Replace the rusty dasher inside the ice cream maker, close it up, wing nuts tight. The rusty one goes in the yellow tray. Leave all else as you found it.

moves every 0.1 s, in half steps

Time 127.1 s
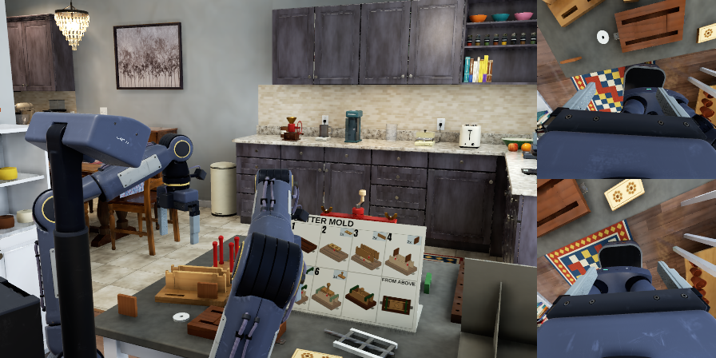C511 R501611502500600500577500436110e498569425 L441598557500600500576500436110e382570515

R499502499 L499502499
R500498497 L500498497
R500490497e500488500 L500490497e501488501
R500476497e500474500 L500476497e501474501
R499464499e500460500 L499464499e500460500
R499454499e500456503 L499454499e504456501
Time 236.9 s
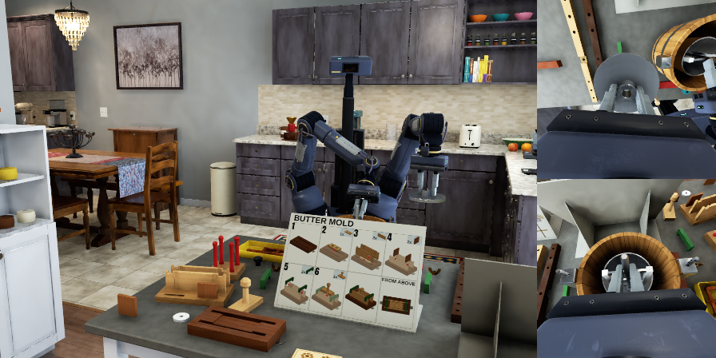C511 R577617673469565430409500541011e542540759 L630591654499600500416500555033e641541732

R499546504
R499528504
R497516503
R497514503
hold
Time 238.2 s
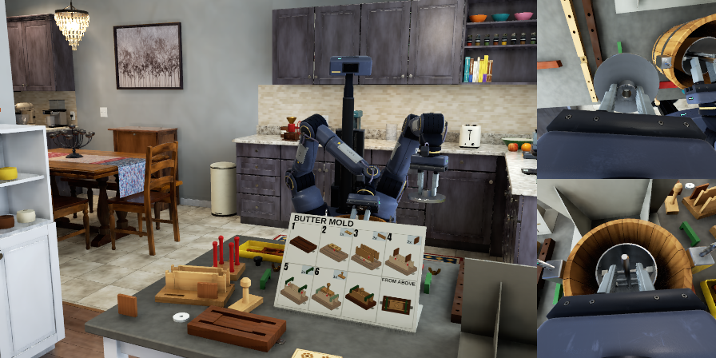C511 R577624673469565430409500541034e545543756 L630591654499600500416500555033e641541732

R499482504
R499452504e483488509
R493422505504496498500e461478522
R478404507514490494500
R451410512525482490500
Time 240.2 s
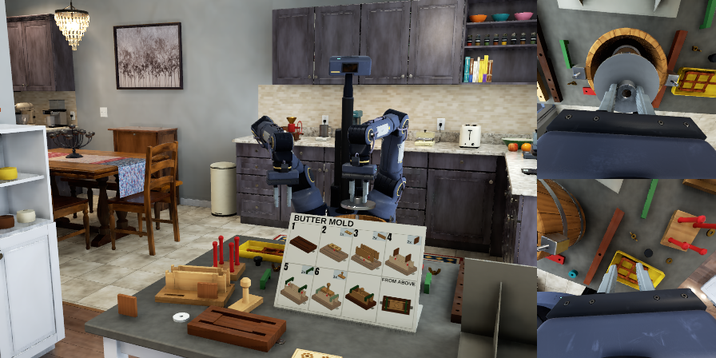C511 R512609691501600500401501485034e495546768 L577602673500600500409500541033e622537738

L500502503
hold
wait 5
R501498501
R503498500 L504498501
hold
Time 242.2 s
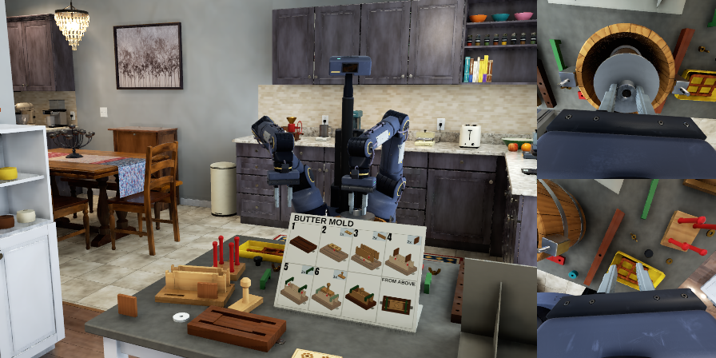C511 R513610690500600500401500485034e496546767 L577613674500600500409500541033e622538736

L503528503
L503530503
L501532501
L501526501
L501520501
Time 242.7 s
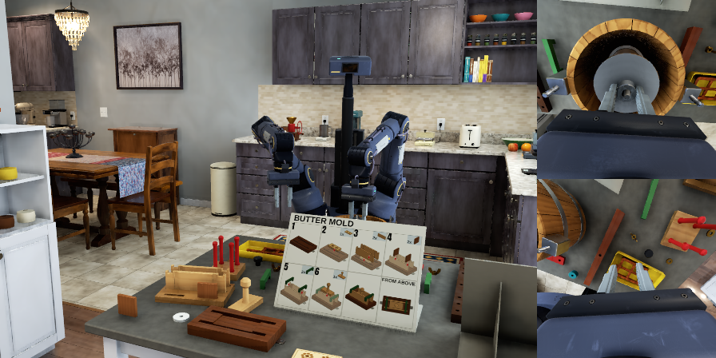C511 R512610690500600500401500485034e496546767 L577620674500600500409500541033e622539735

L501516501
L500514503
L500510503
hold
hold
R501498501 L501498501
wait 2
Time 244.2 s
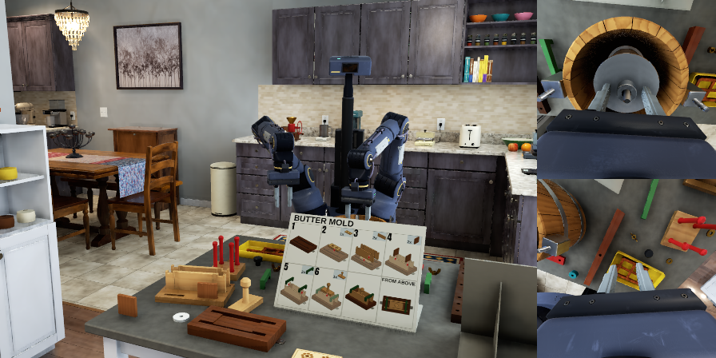C511 R513609690500600500401500485034e496546767 L577622674500600500409500541056e621539734

L501490501
L503466503
L509442508
L527428524
L550438543
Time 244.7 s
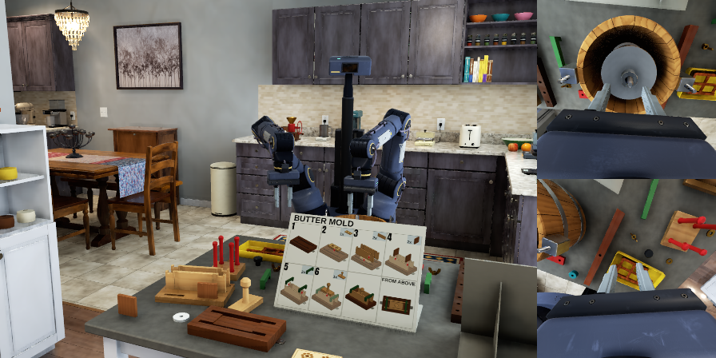C511 R513609690500600500401500485034e496546767 L580611676499600500409500541056e624536738

L574466561
L586494572
L590512576
L586526575
L580548569
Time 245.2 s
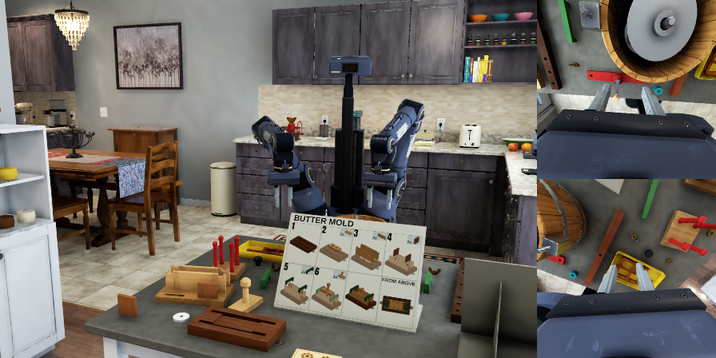C511 R513609690500600500401500485034e496546767 L602613694499600500409500541056e642528754

L567568557
L553588545
L537600533
L521604522
L513596512
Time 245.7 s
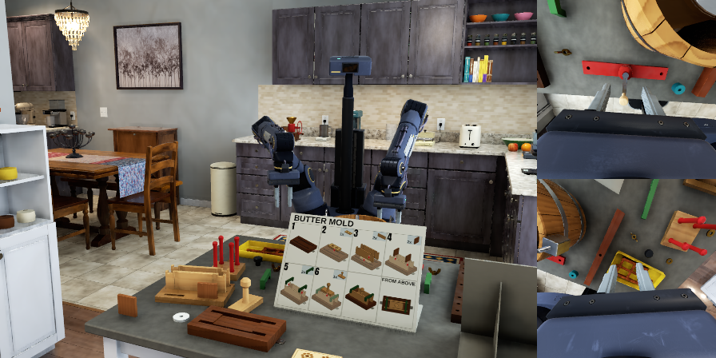C511 R513609690500600500401500485034e496546767 L612637703500600500409500541056e646528755

L507572507
L502544504
L500518503
hold
hold
hold
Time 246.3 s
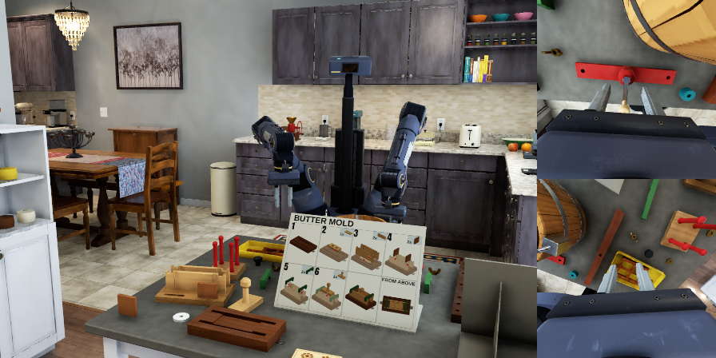C511 R513609690500600500401500485034e496546767 L613645703500600500409500541056e643530749

hold
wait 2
L499530501
L500560500
L500574500
L500568500
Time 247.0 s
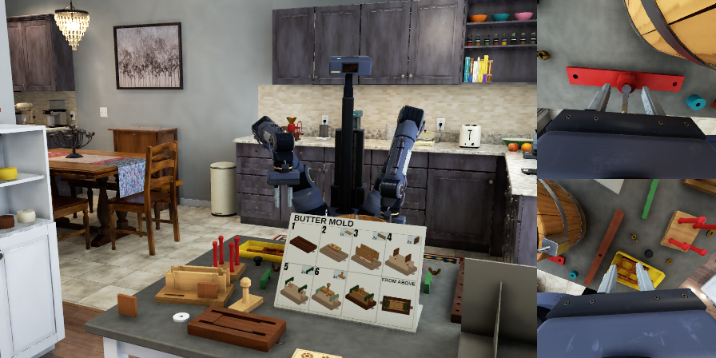C511 R513609690500600500401500485034e496546767 L612656703500600500409500541056e639533743

L500560503
L500550503
L499530501
hold
hold
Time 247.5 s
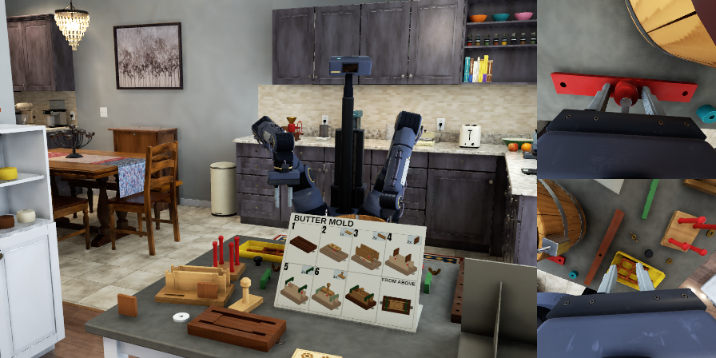C511 R513609690500600500401500485034e496546767 L612665703500600500409500541056e635538735

hold
L501498501500500500468
hold
hold
hold
hold
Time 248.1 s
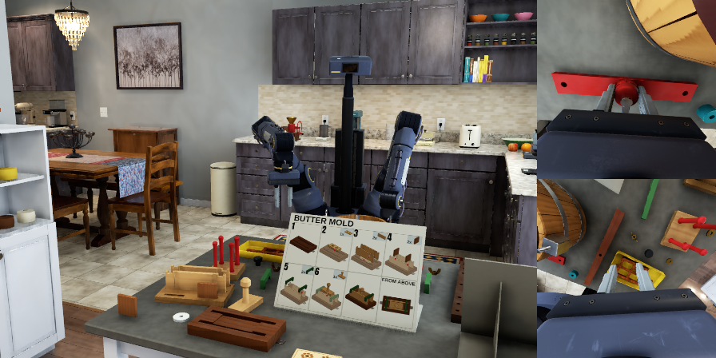C511 R513609690500600500401500485034e496546767 L613665703500600500409500541040e635538735

hold
L500482503
L500452503
L500416500
L500386500
L499374501
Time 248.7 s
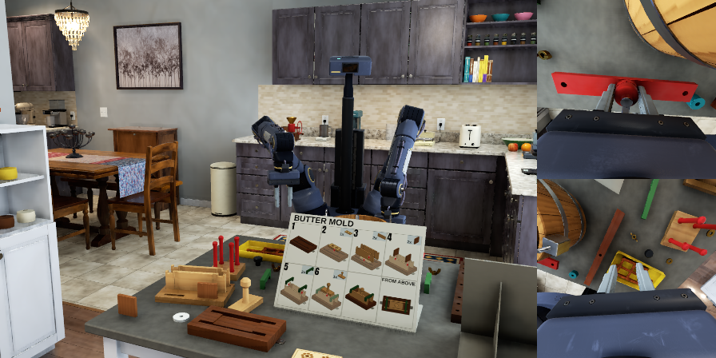C511 R513609690500600500401500485034e496546767 L613651703500600500409500541040e640532745

L497372500
L494374495
L488374489
L478378483
L469382475
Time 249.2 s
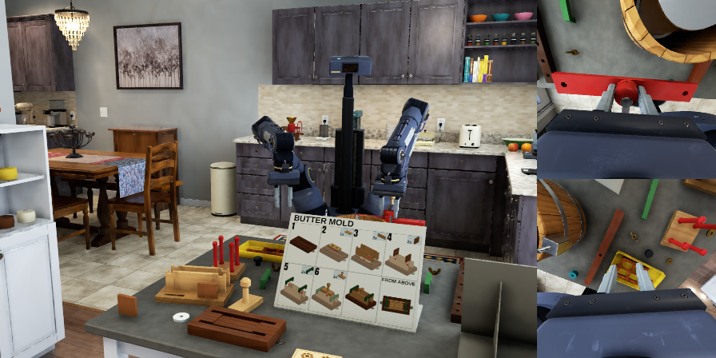C511 R513609690500600500401500485034e496546767 L610620701500600500409500541040e648527761

L451390461
L438408449
L422434438
L416460429
L408480425
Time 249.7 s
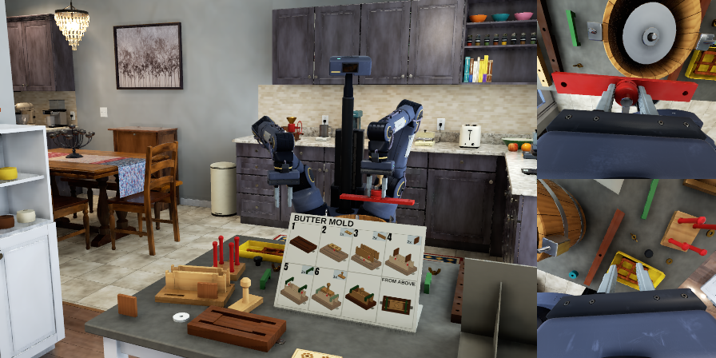C511 R513609690500600500401500485034e496546767 L594599687500600501409500541040e638529751

L405492423
L420510436
L448526459
R502498504 L478528483
L496512496
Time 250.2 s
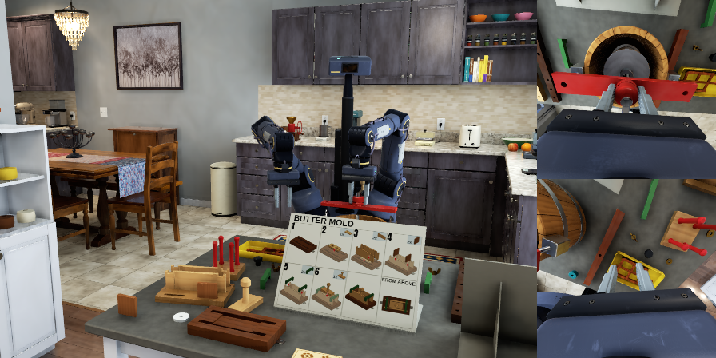C511 R513609690500600500401500485034e496546767 L577603674500600501409500541040e623537737

hold
hold
hold
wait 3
L501500501
L503504500
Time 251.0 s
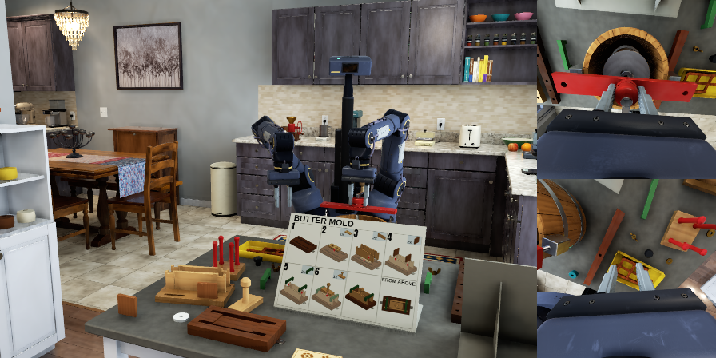C511 R513609690500600500401500485034e496546767 L577604673500600500409500541040e623537737

L503506500
L501506501
L501506501
L501508501
L501508501
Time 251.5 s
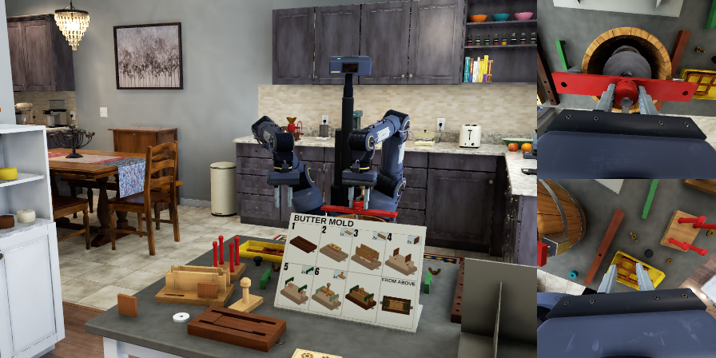C511 R513609690500600500401500485034e496546767 L577607673500600500409500541040e623538737

L500506503
L500506503
L500506503
L503508503
L503506503
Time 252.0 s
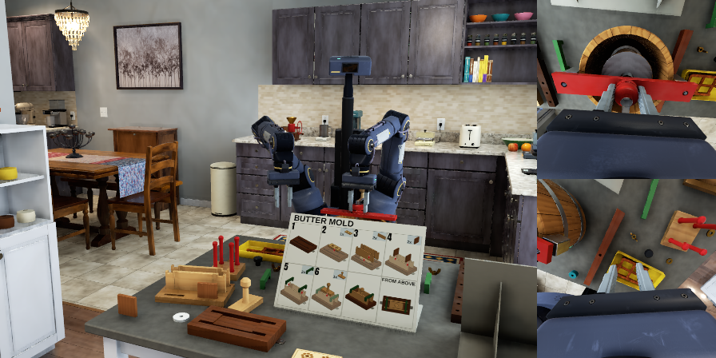C511 R513609690500600500401500485034e496546767 L577610673500600500409500541040e623538736

L501506501
L500506503
L500508503
L500506503
L501506501
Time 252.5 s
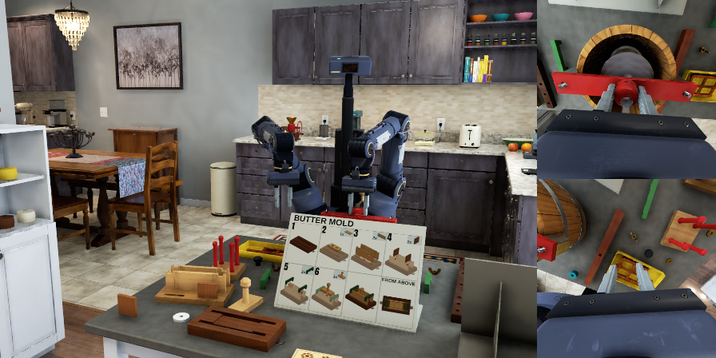C511 R513609690500600500401500485034e496546767 L577613673500600500409500541040e622538736

L501506501
L501504501
hold
L501496501
hold
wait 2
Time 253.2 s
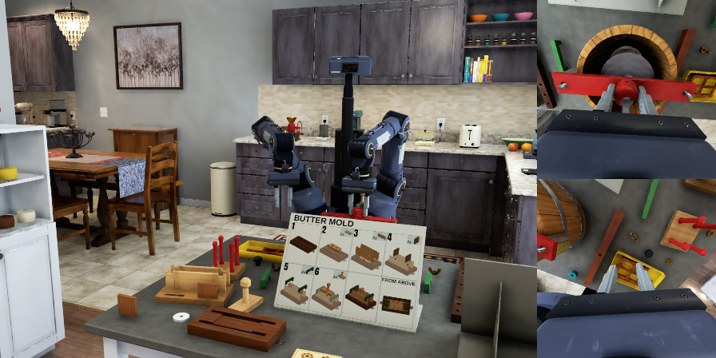C511 R513609690500600500401500485034e496546767 L577613673500600500409500541040e622538736

hold
hold
R500498503500500500506 L500498503500500500516
hold
hold
R501498501
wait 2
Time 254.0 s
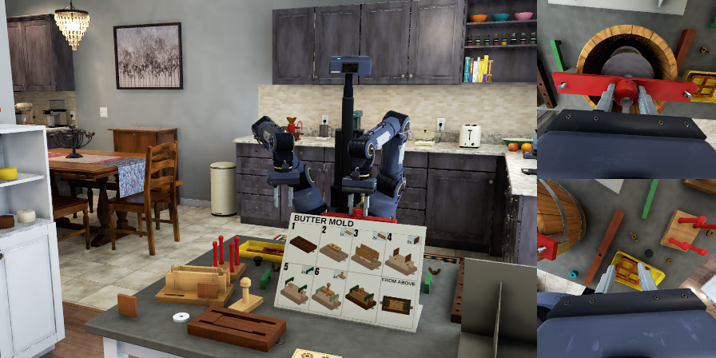C511 R513609690500600500401500485040e496546767 L577613673500600500409500541040e622538736

hold
hold
R501502501 L501496501
R499522499500496500500 L501470501
R493548496500490500500 L503438503
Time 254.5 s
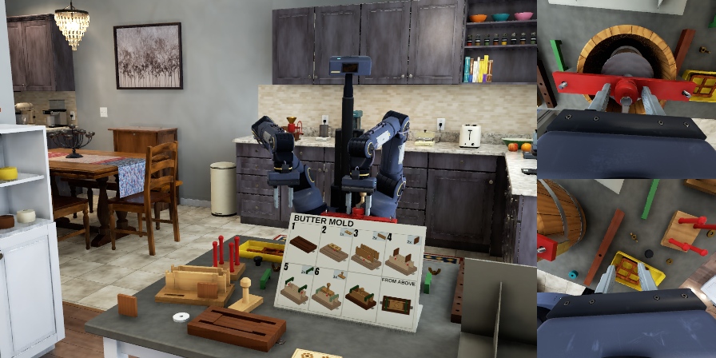C511 R513611690500600500401500484040e496546767 L577611673500600500409500541056e622538736

R487580494500484500500 L517408505499492501500
R487602491500480500500 L539396505500482500500
R485614489500480500500 L574410505500470500500
R485614487499478501500 L602438506500464500500
R485610489499478501500e478554467 L624462506500460500500
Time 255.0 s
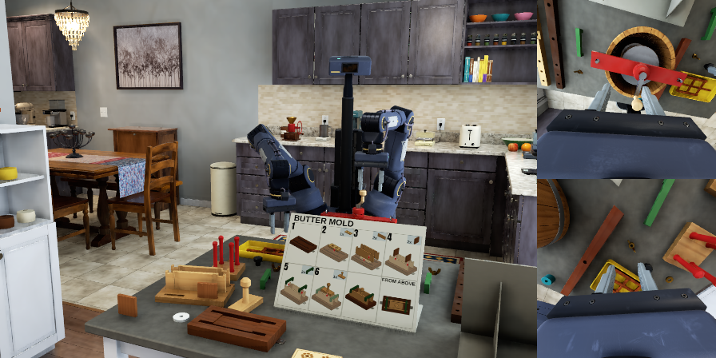C511 R509636687500600501405500468040e491555760 L590590674499600500403499524056e630533742

R487602491497480500500 L628478507501462499500
R490580493499486499500 L629492509501464499500
R494552495500490500500 L627502509500468500500
R497526497 L629516509500468500500
L625532508500466500500
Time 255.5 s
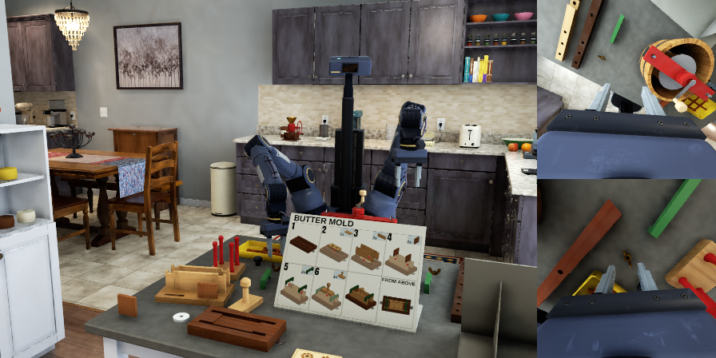C511 R506655685500600501410501457040e488565755 L623589675499600500400499493056e644530751

L609554507501462499500
L597576506500460500500
L575598506500460500500
L557608506500460500500
L537616504501462499500
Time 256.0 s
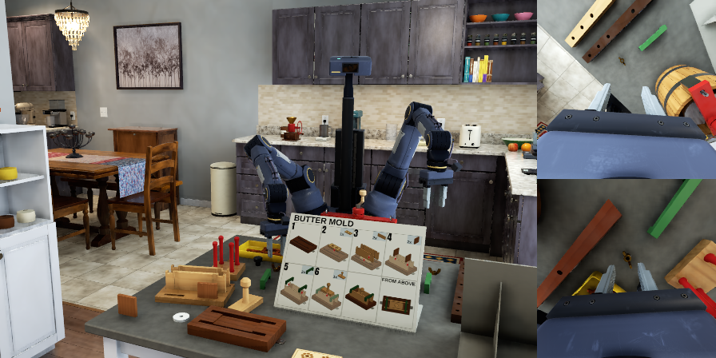C511 R506654685500600500410500457040e488564755 L646609676499600500409499459056e649530752

L524624503499464499500
L510628504499468499500
L503626503499470499500
L499618501500472500500
L499614501500472500500
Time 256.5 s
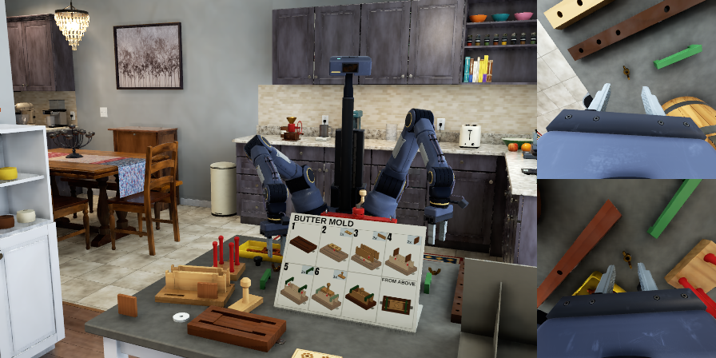C511 R506654685500600500410500457040e488564755 L649642676500600501424500435056e647537739

L499584501499480501500
L500554503497488500500
L500524503497494500500
hold
L500498500500500500500
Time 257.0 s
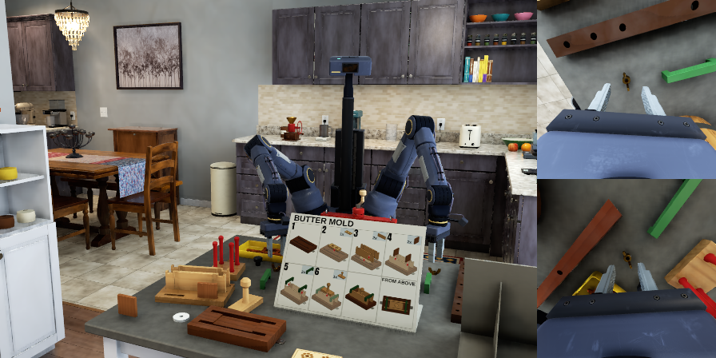C511 R506654685500600500410500457040e488564755 L649655676499600500432499427056e645541733

hold
hold
hold
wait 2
R499520501500502500500 L500518503500504500484
R499540499500506500500 L500536503500510500500
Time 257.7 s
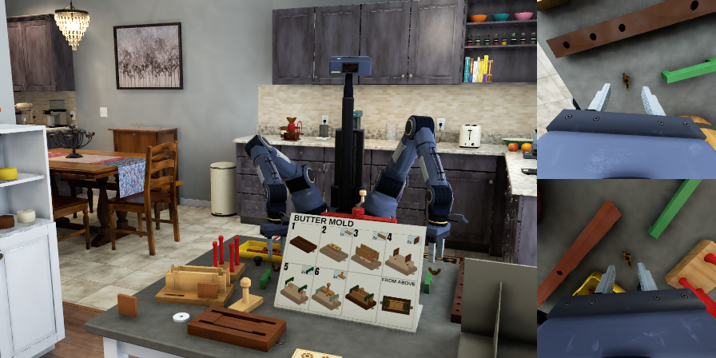C511 R506656685500600500410500457040e488565755 L649656676499600500431499428056e645542732

R499550499 L499548504
R499546499 L499544501
R499542501 L500540503
R499534501 L499532501
R500520503 L499520501
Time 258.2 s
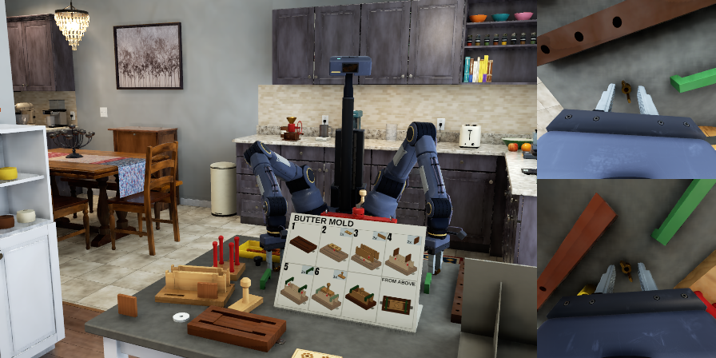C511 R506667685500600500409500459040e488571751 L649667676500600500428500430040e645548726

L500508503
hold
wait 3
L499498501
L497498500
hold
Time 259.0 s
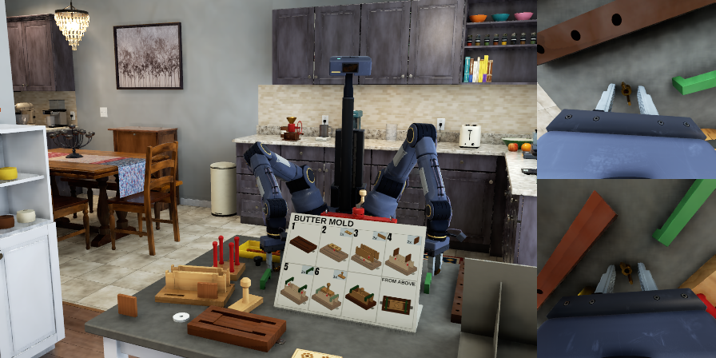C511 R506668685500600500409500459040e488571751 L648668676499600500428500430040e645548725

hold
hold
R500500500499500499460 L501498501500500500460
hold
hold
R500498503
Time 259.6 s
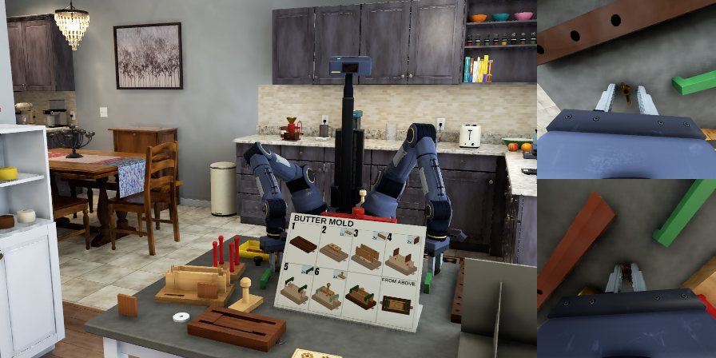C511 R506668684501600500409501459016e488571751 L648668676499600500428500430040e645548725

hold
hold
hold
hold
hold
hold
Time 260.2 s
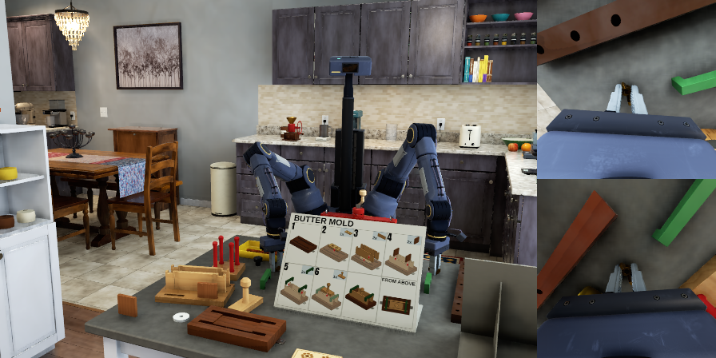C511 R506668685501600500409501459016e488571751 L648668676499600500428500430016e645548725

R500482503500498500500 L499480501500498500500
R500452503500490500500 L499448501500490500500
R501426501499470501500 L496410502500470500500
R506414503499438501500e493476520 L490384499500442500500
R511412502500416500500 L476372494500422500500
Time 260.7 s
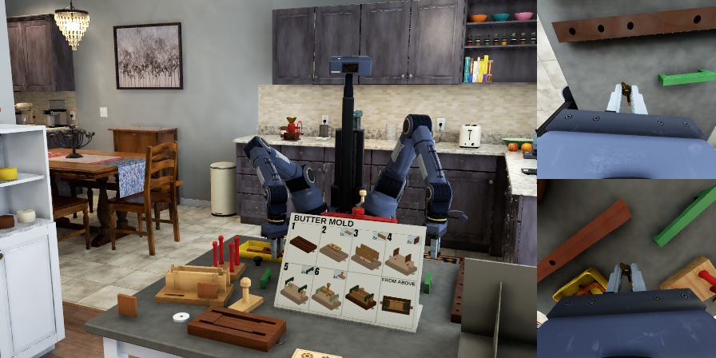C511 R507656685500600499420500440016e487566755 L647653676499600500445499417016e643540733

R514414502500410500500 L463376491500414500500
R523416502500408500500 L451384486501412499500
R531414501500406500500 L442392483501410499500
R537418501500406500500 L432398479501406501500
R538424502500406500500e508492500 L422404476500404500500
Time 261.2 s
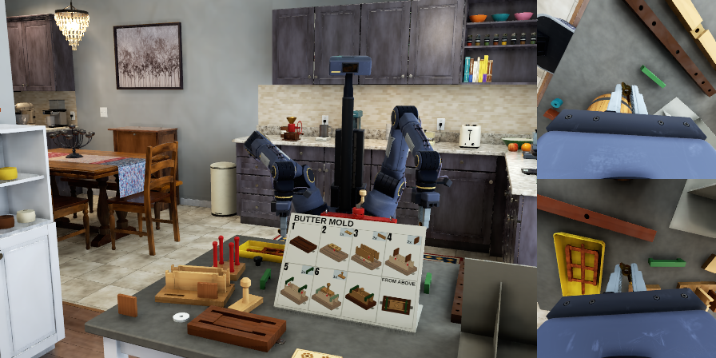C511 R514633685500600500497500400016e488560758 L633621671499600500528500404016e633532744

R540434504500408500500e508498497 L416412473500406500500
R543438503500408500500e512498492 L408416471500408500500
R547440502499408499500 L405420471501412501500
R550442502499410499500 L405428471501418501500
R555442501500406500500 L417440476500430500500
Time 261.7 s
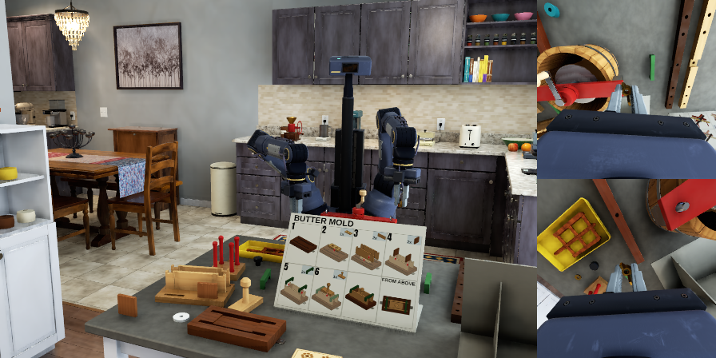C511 R525617685501600500570499429016e491559757 L609601663499600500587501451016e618535742

R560444503499406501500 L440458483500448500500
R562444502500406500500 L468476490500470500500
R567444504499406499500e533504476 L487488496500486500500
R570446503499408499500e537506474
R571446505500408500500e544504472
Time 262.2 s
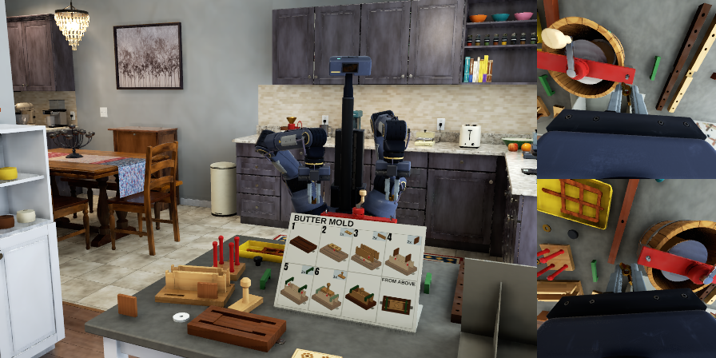C511 R540605685501600500600499495016e500558752 L603597661500600500595500468016e612538740

R564452504500418500500
R550464502500436500500
R531478501499460499500
R516488503500480500500
hold
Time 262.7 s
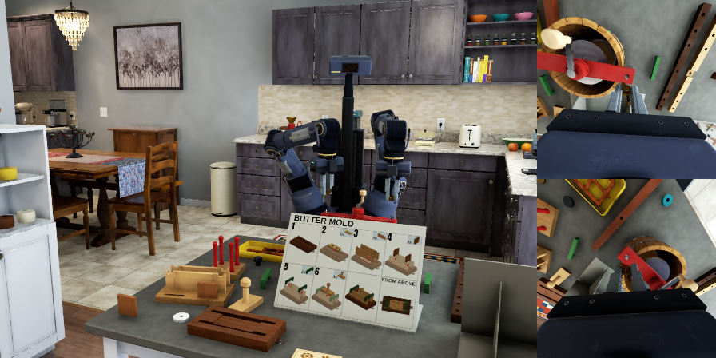C511 R551597685500600500590500543016e508558748 L603597661500600500595500468016e612537740

hold
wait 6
R497498503
hold
hold
hold
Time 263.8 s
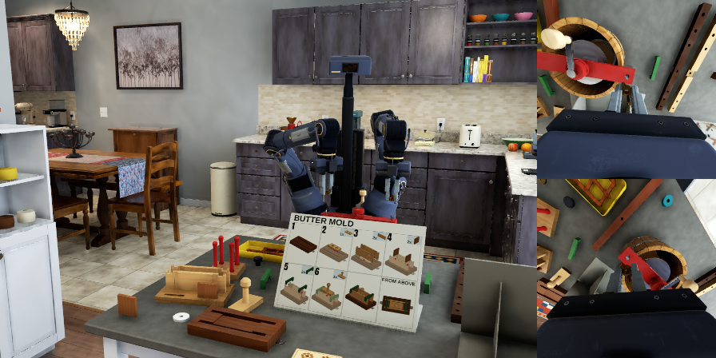C511 R551597685500600500590500543016e508558748 L603597661500600500595500468016e612537740

R503526503 L500524503
R503550503 L500550503
R501560501 L500560503
R501548501 L501550501
R500528503 L501528501
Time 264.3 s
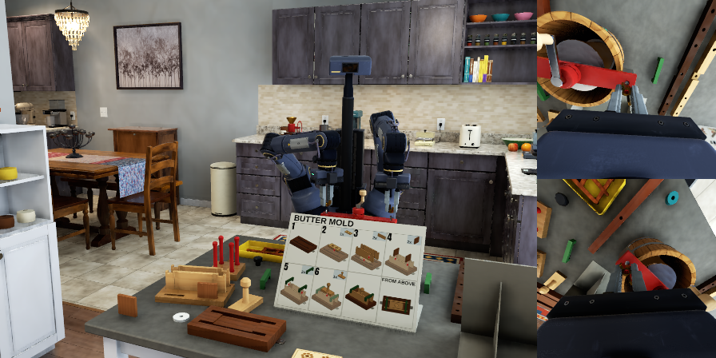C511 R551608685500600500590500543016e505561747 L603608661500600500595500468016e611538739

R500510503
L500498503
hold
R500498503
hold
L500500503
R501500501 L500502503
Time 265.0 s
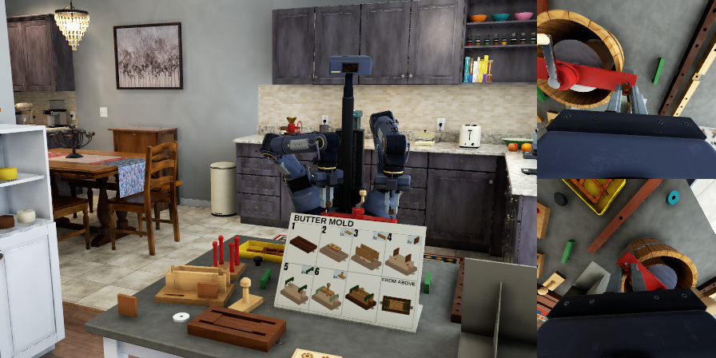C511 R551608685500600500590500543016e504561747 L603609661500600500595500468016e611538739

R501504501 L499504501
R500508503 L499508501
R499512501 L500510503
R499512501 L500512503
R501512501 L500512503
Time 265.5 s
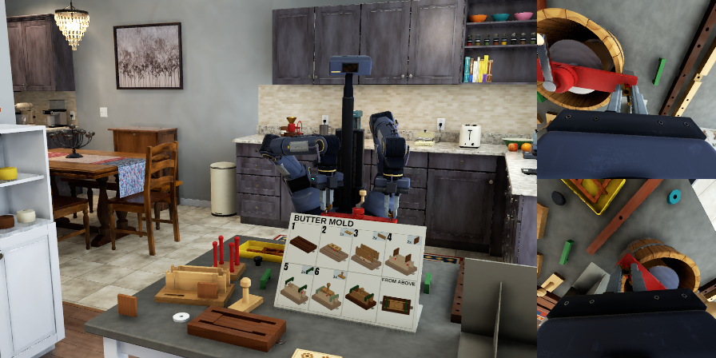C511 R551611685500600500590500543016e504562747 L603611662500600500595500468016e610539739

R500510503 L501510501
R500508503 L501506501
hold
L500500500
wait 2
R499500501500546500500e500500500 L499500501500548500500
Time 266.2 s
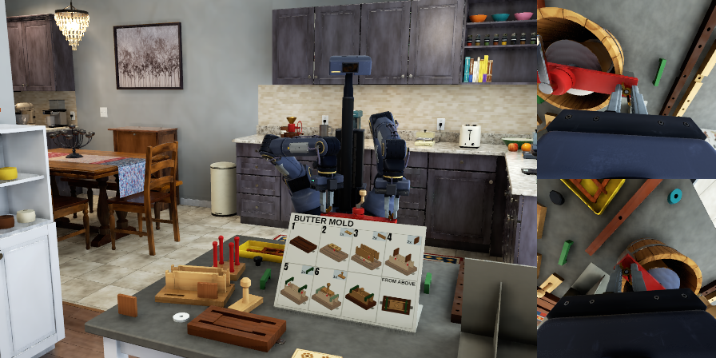C511 R551613685500600500590500543016e503562747 L603612662500600500595500468016e610539738

R499500501500594500500 L499500501499594501500
R499500501500620500500 L499500501499620501500
R499500501500620500500e509484508 L499500501499622501500
R497500500500618500500 L499500501500620500500
R497500500501622501500 L499500501500622500500
